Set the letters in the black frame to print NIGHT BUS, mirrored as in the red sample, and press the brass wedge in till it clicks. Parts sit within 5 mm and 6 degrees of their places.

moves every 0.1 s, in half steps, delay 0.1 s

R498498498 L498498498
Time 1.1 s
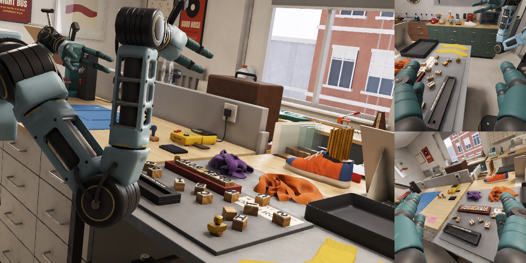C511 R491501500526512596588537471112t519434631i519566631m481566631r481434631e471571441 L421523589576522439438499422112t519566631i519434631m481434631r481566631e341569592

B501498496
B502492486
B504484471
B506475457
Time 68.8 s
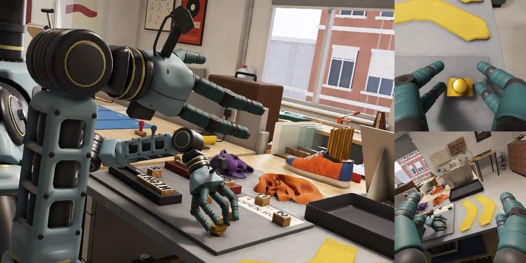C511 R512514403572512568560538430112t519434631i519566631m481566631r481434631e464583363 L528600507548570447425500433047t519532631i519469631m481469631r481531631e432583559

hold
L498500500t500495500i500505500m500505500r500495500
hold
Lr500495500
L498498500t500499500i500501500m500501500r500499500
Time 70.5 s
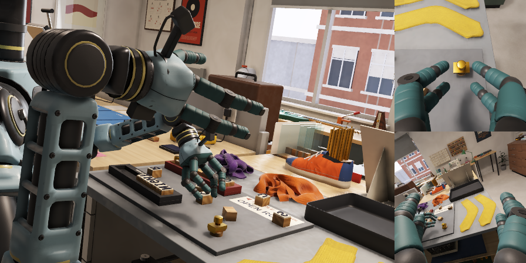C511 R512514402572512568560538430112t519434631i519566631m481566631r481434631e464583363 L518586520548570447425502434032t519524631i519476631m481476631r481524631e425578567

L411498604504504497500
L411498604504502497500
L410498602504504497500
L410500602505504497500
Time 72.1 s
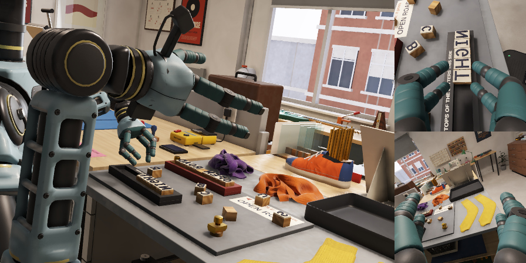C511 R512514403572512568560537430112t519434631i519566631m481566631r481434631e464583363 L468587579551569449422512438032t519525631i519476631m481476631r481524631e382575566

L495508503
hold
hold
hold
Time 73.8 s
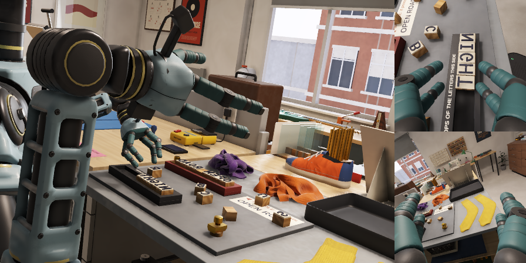C511 R512514403572512568560537430112t519434631i519566631m481566631r481434631e464583363 L474587576554570454428511431051t519534631i519467631m481467631r481533631e382576565

L605490434496450501500
L610492429494448499500
L612494428494446499500
L612494426493446497500
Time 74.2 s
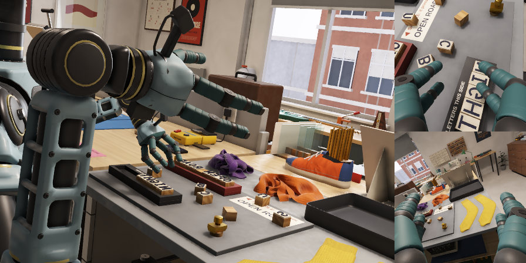C511 R512514403572512568560537430112t519434631i519566631m481566631r481434631e464583363 L491586566564570468449508414051t519534631i519467631m481466631r481534631e386576567

L612496426495446497500
L610496429495448497500
L610500431493446497500e614508508
L611502433493446497500e631534480
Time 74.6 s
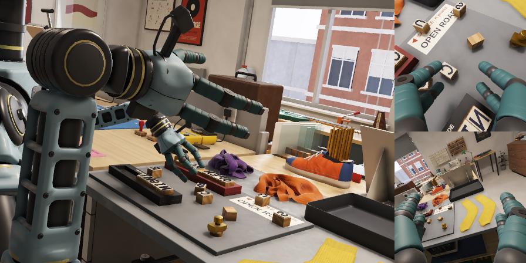C511 R512514403572512568560537429112t519434631i519566631m481566631r481434631e464583363 L509586555570570486476505403051t519534631i519466631m481466631r481534631e397573572

L612508430495446495500e643554451
L610512429495448495500
L599518433497454495500
L582522443497462496500
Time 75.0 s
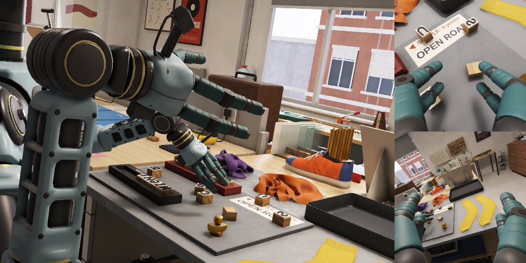C511 R512514403572512568560538429112t519434631i519566631m481566631r481434631e464583363 L527588545572569505505502400051t519534631i519466631m481466631r481534631e418579567

L559524458499472496500
L539522472500480498500
L520516486
hold
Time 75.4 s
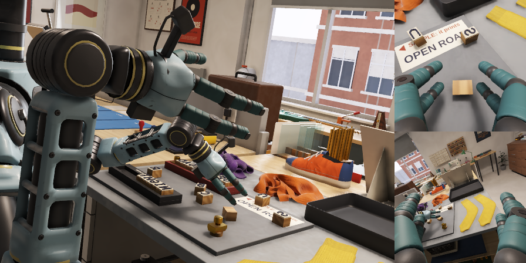C511 R512514402572512568560538430112t519434631i519566631m481566631r481434631e464583363 L537592539571569516521501402051t519534631i519466631m481466631r481534631e432584557

L502504498
hold
hold
hold
L498498500
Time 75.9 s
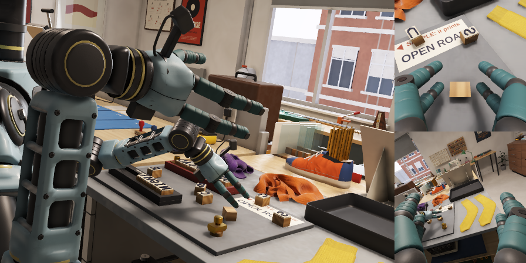C511 R512514402572512568560538430112t519434631i519566631m481566631r481434631e464583363 L538593538571568517522501402051t519534631i519466631m481466631r481534631e433585555

hold
L498498502
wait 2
L496506501t500497500i500504499m500504500r500496500
L496514501t500492498i500513497m500512498r500488498
L496530501498498500500t500496499i500506499m500506499r500494499
L496540501t500501500i500498500m500499500r500501500
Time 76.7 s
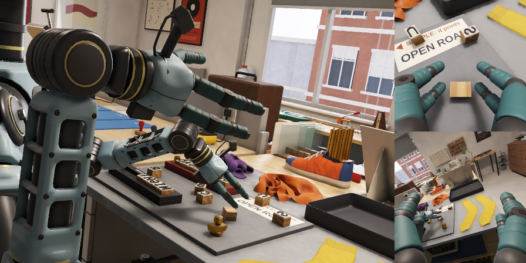C511 R512514402572512568560538430112t519434631i519566631m481566631r481434631e464583363 L538594539571568517522501403041t519529630i519472630m481472630r481528630e433585555

L498538500
L498526500m500495501
hold
hold
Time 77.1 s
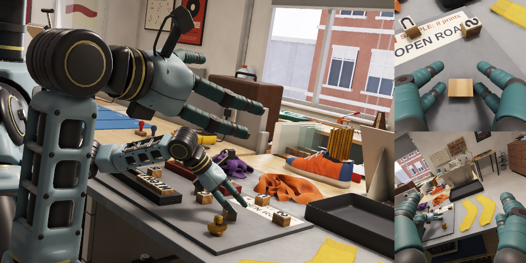C511 R512514402572512568560538430112t519434631i519566631m481566631r481434631e464583363 L538599539571569517523500403047t519532631i519469631m481469631r481531631e431587555

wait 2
L498500500t500495500i500505500m500505500r500496500
hold
Lr500495500
L498498500t500496500i500504500m500505500r500495500
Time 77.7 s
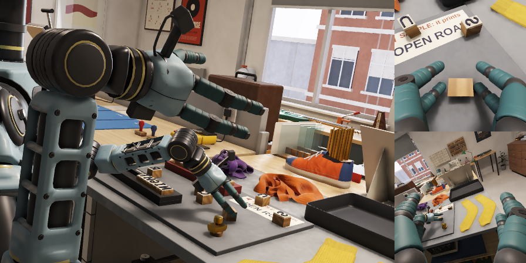C511 R512514402572512568560538430112t519434631i519566631m481566631r481434631e464583363 L538600539571569517523500403042t519529631i519471631m481471631r481530631e431587554

L498492500t500496499i500505499m500506499r500494499
L498484500t500486496i500521494m500522494r500479494
L498470500t500477491i500534485m500535484r500465485e510488508
L496456503t500479492i500532485m500536483r500464484
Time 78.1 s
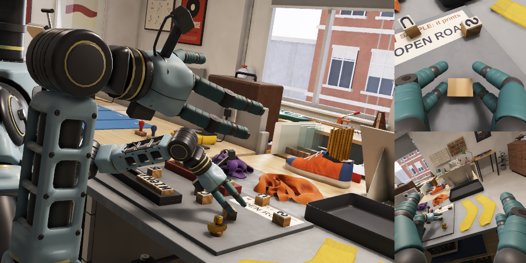C511 R512514402572512568560538430112t519434631i519566631m481566631r481434631e464583363 L538599539571569517523500403029t519523630i519478630m481474631r481526631e431587554

L491446506502504498500t500510503i500487504m500501500r500499500
L482442512502508500500t500516506
L466448521502516500500
L446456533502524500500m500502500r500497500
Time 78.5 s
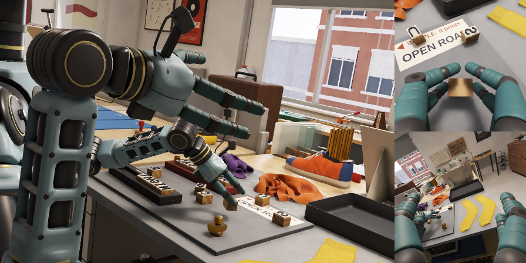C511 R512514402572512568560538430112t519434631i519566631m481566631r481434631e464583363 L537592539571568516521500402015t519518629i519487628m481474631r481527631e432584557

L422470546502534502500r500496500
L404480558504544501500i500498501m500503500
L391488565506550501500r500495500
L387492566506554499500
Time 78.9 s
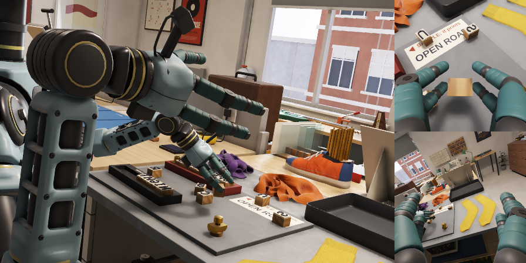C511 R512514402572512568560538430112t519434631i519566631m481566631r481434631e464583363 L526586546573568505505502400032t519524631i519476631m481473632r481527631e420580566

L386494564506554499500m500505499
L386494564506554499500r500495499e371462508
L387494566505554497500m500506499
L385496568505554497500r500494499
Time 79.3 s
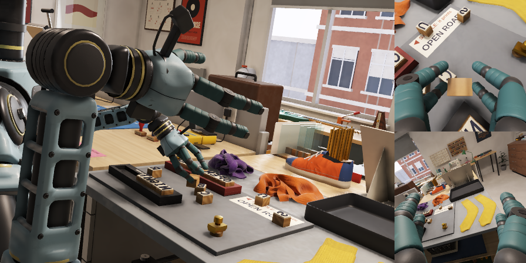C511 R511514403572512568560537430112t519434631i519566631m481566631r481434631e464583363 L508586556572568486476505403033t519525631i519475631m481473632r481526632e396571573

L384498570505554497500m500506499
L384498572505554497500m500507498r500494498
L382500573505554497500
L386502570505552497500
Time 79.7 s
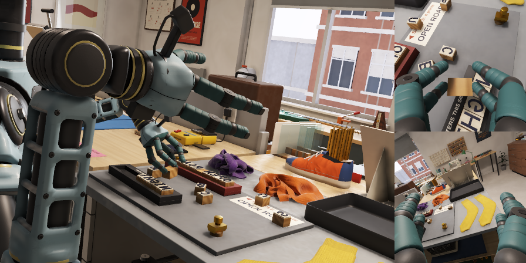C511 R512514403572512568560538430112t519434631i519566631m481566631r481434631e464583363 L490585567566568467449508415033t519525631i519475631m481473632r481526632e384573568

L396504562504546497500m500507498r500493498
L412506550504540497500m500508498
L434508538502530498500r500492498
L454512526502520500500
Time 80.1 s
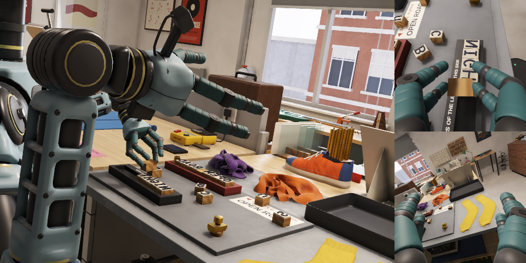C511 R512514403572512568560537430112t519434631i519566631m481566631r481434631e464583363 L473586577556567452428511431033t519525631i519475631m481474631r481526631e380574566

L472512514
L487510507m500509498r500491498
L494506501
hold
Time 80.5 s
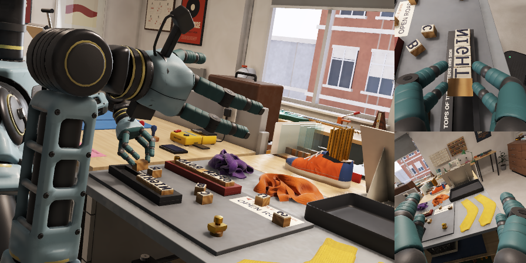C511 R512514403572512568560537430112t519434631i519566631m481566631r481434631e464583363 L468587580553567448423512438033t519525631i519475631m481474631r481526631e380573566

hold
Lm500510498r500490498
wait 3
Lr500489497
Lm500511498
hold
Lr500489497
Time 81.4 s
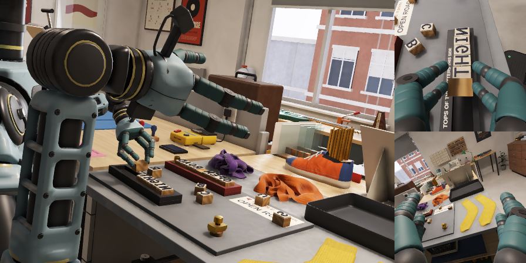C511 R512514403572512568560537430112t519434631i519566631m481566631r481434631e464583363 L467588580552568448423512438033t519525631i519475631m481474631r481526631e380573566

hold
Lm500512497r500488497
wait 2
L499506494m500513497
L499514494
L498520492r500487497
